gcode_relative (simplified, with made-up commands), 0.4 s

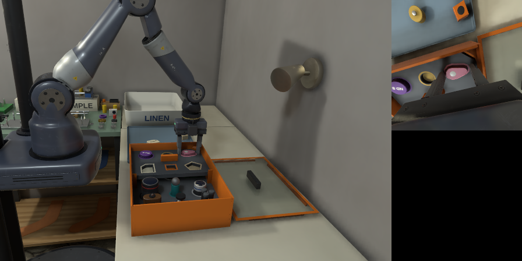R 487 66 83, -1 -1 -100, 100 0 -1, 61. Base. Camera 269 -869 533, 23 90 -36, 97 -22 7

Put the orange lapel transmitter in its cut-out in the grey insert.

G91 G1 X2.7 Y5.7 Z21.2 A-0.1 B0.1 C0.5 S43.6
